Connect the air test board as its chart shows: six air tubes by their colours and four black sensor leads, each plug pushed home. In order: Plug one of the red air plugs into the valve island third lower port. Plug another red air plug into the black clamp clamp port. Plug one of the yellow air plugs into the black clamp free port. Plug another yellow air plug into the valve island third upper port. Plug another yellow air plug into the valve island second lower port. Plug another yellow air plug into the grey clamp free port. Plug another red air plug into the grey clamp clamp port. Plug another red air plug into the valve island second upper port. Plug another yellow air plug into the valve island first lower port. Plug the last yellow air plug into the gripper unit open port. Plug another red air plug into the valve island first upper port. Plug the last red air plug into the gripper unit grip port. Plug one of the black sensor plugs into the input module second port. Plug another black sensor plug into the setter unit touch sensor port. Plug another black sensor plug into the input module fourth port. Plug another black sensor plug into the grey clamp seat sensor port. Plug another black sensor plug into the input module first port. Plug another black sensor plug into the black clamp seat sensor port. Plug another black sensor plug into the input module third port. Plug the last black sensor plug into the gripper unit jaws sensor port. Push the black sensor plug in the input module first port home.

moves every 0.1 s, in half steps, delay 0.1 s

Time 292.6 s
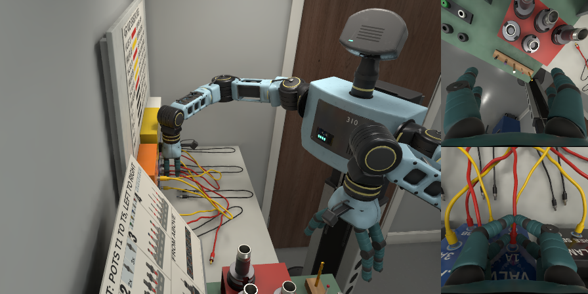C529 R467666494500600500517500401000t519493630i519507630m481509630r481486630e511607556 L568615364500600500440500580112t519566631i519434631m481434631r481566631e636593362

R482502500
hold
hold
hold
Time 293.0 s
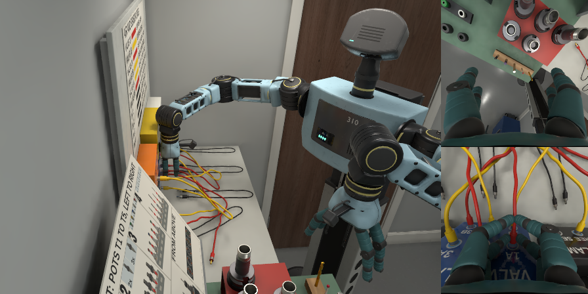C529 R466666494500600500517500401000t519493630i519507630m481509630r481486630e511607556 L568615364500600500440500580112t519566631i519434631m481434631r481566631e636593362

R494502500m500477488
R502500501500500500500t500508496i500486492m500485492r500516493
R504500501t500496499i500501498m500499498r500504498
R504496501t500487501i500512501m500510501r500495501
R511484502t500486501i500514501m500512501r500494501
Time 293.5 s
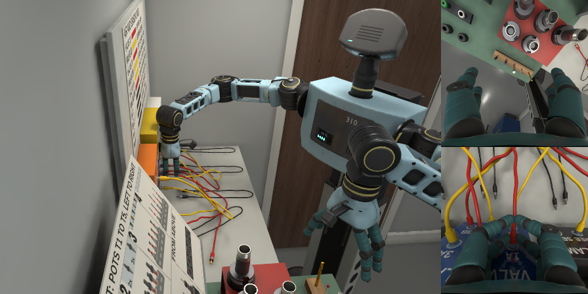C529 R467666494500600500517500401000t519492630i519507630m481510630r481485630e511607556 L567615364500600500440500580112t519566631i519434631m481434631r481566631e636593362

R526464501i500514502m500512502r500493501
R549434495500494500500t500496501i500507501m500506501r500496501
R571408485500486500500r500498500
R588392476500480497500
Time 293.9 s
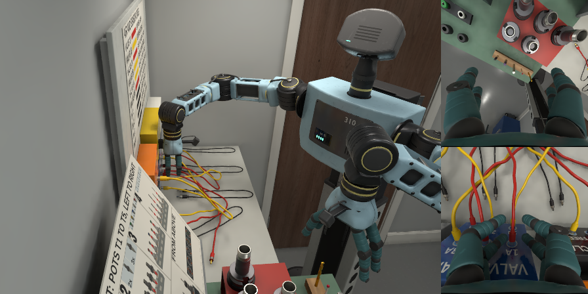C529 R471659494500600500519500402026t519479631i519521631m481521631r481479631e512604560 L567615364500600500440500580112t519566631i519434631m481434631r481566631e636593362

R595384464500474497500r500501500
R597392444501462496500m500499500
R592408419503448497500e466488436
R578438387503434497500e453490395
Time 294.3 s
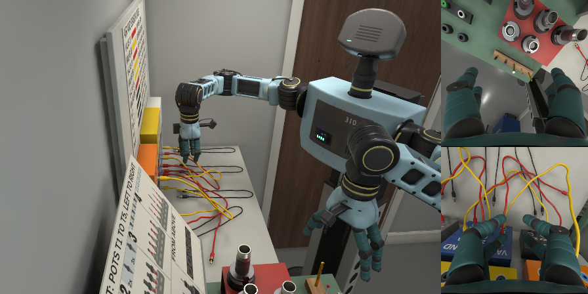C529 R485642488500600500532500405025t519479631i519521631m481521631r481479631e512602559 L567615364500600500440500580112t519566631i519434631m481434631r481566631e636593362

R563464364501422496500e453488368
R554484350501414496500e461480359
R549494347501412496500e473470354
R546514354501416498500e487480361
